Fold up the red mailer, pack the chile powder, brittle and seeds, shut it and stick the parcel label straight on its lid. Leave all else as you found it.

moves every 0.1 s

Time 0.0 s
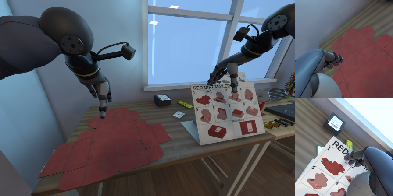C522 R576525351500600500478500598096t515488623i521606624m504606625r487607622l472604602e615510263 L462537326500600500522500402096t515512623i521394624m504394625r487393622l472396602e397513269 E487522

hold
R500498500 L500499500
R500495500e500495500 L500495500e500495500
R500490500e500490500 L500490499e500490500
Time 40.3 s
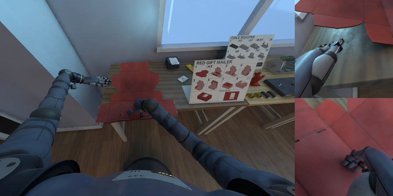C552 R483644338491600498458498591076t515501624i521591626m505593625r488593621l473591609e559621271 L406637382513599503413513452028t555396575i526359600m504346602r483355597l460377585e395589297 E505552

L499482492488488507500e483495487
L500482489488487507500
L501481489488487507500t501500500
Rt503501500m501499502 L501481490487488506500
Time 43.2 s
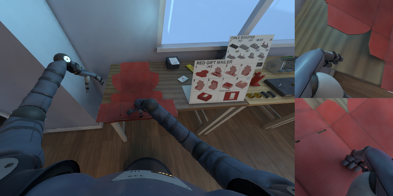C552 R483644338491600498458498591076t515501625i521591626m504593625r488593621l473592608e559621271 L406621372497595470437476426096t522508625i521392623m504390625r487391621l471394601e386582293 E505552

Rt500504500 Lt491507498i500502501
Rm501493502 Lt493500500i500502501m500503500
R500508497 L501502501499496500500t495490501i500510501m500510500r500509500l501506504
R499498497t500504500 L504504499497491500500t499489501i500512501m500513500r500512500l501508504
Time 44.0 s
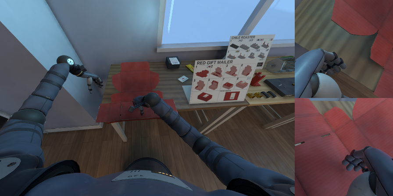C552 R484638338494600495443501582072t515503625i521592626m505588627r488593621l473592608e561618275 L410623369504593464456469416064t515495626i521416625m504415625r488414622l472409608e386584291 E505552

R505499505501482499500 L508505496496487500500t500499498i500512500m500512500r500512500l500510502
R504500505500482500500m499503499 L507505496496487500500t500491499i500511500m500512500r500512500l500513500
R503499505500482500500 L506505496497487500500t500488500i500505500m500505500r500505500l500509500
R504500505501482499500 L506505495497487500500t500488500i500504500m500505500r500505500l500503500
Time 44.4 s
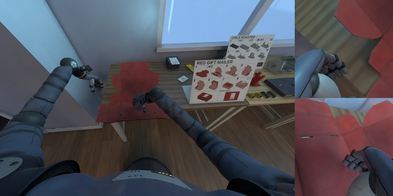C552 R485638340496600494425501566074t515502625i521592626m504592625r488593621l473592608e565614280 L413625367511591461471465411047t515489624i521428625m504426625r488425622l472423609e385586289 E505552

R504500505501482499500 L507505495496487500500t500489500i500501500r500503500l500503500
R504499505501482499500 L507505496496487501500t500492499i500506499m500504499
R504499505501483500500 L507505496496487501500t500498500i500501500m500501500
R505500505501483500500 L507505495496487500500t500495499i500503500m500502500
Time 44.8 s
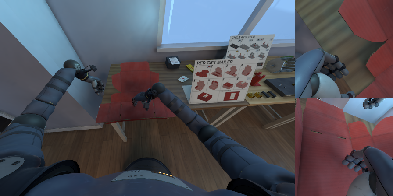C552 R487638342499600496409501541075t515502625i521592626m504592625r488593621l473592608e567610285 L416627365519589458491459409033t515479624i521431625m504429625r488428622l472426609e385587287 E505552

R505500505501482499500 L507506495496487500500t501483496i500507498m500505499
R504500505501482499500 L508506495496487500500t500496500i500501500m500501500
R503499505501482499500 L508510496496489500500t500503501i500496500m500498500
R504499505501482499500 L509515497497491500500m500496501
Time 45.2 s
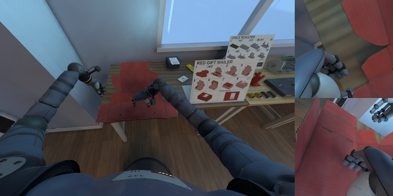C552 R489638344502600498401502515075t515502625i521592626m504592625r488593621l473592608e567605290 L420631363527586457507454411028t515474624i521431625m504430625r488428622l472426609e386589286 E505552

R504504504501483499500 L508517498498494501500i500496501
R504511504501484499500 L506515499499497501500
R502516503501489500500 L504512500t500501500
R501520501500495500500 L503509500
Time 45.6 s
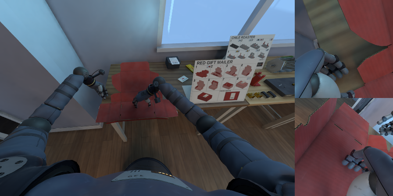C552 R490643346503600499400503495075t515502625i521592626m504592625r488593621l473592608e565603293 L422637363528586457512453413033t515477624i521429626m504428625r488428622l472426609e388592286 E505552

R501520500 L502506500
R501516500
R502518499
Ri500501500m500502501
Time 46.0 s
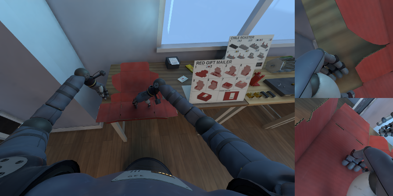C552 R489644347500600500400500495074t515502624i521591625m504590624r488593621l473592608e564604293 L422638364528586458511453412033t515477624i521429626m504428625r488428622l472426609e388593287 E505552

hold
Ri500502500
Rm500504502
Ri500503500
hold
Rt499501500m500505502 L499501503
hold
Ri499504500m500506502
hold
Rm500506502
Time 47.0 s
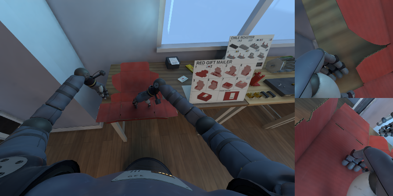C552 R490644347500600500400500495074t515502624i521591625m504590625r488593621l473592608e564604293 L422637364528586458511453412033t515477624i521429626m504428625r488428622l472426609e388593287 E505552

Ri499504500m500507502 L501503502
L509508503499500499500
Rt499500500 L518511505498500499500
Ri499505500m501507502 L522509505
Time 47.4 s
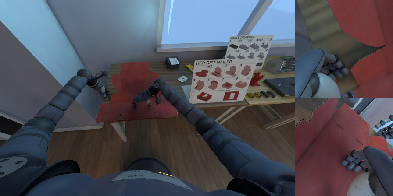C552 R490644347499600500400499495074t515502624i521591626m504591625r488593621l473592608e565604293 L426640364528586457511452413033t515477624i521429626m504428625r488428622l472426609e390594288 E505552

Rm501508502 L522505505
L518503504
L512501502500500500500
Ri500501499 L505497496503501500500e493498494
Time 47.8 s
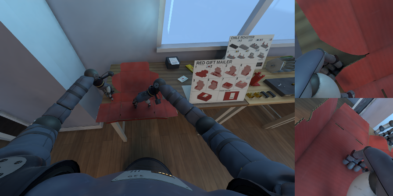C552 R490644347500600500400500495076t516502624i520595626m505590625r488593621l473592608e564604293 L434640365528586457511452413033t515477624i521429626m504428625r488428622l472426609e394596290 E505552

R502517499i501497499 L501493490506502499500
Ri501497500m499510503 L501489484510502498500
Rt498500500 L503487481514501497500
Ri500499500 L507487481516500497500
